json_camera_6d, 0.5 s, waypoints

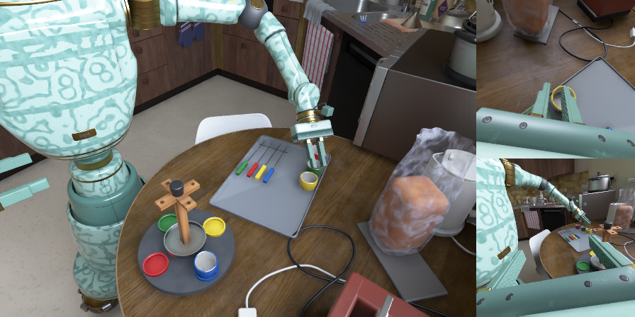R -394 24 567, 72 -38 58, 70 37 -61, 110. L 233 14 866, 18 98 -11, -97 15 -19, 20. Base. Camera 648, 1 -77 -64
{"right": {"position": [-0.394, 0.024, 0.567], "rotation": [-0.018, -0.845, -0.535, 0.696, 0.373, -0.614], "gripper": 0.110}, "left": {"position": [0.233, 0.014, 0.866], "rotation": [0.172, -0.144, -0.974, -0.969, 0.152, -0.194], "gripper": 0.020}, "base": [0.000, 0.000, 0.000]}

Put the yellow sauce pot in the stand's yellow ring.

{"right": {"position": [-0.395, 0.025, 0.567], "rotation": [-0.019, -0.845, -0.535, 0.696, 0.373, -0.614], "gripper": 0.110}, "left": {"position": [0.234, 0.049, 0.888], "rotation": [0.178, -0.138, -0.974, -0.969, 0.147, -0.198], "gripper": 0.020}, "base": [0.000, 0.000, 0.000]}
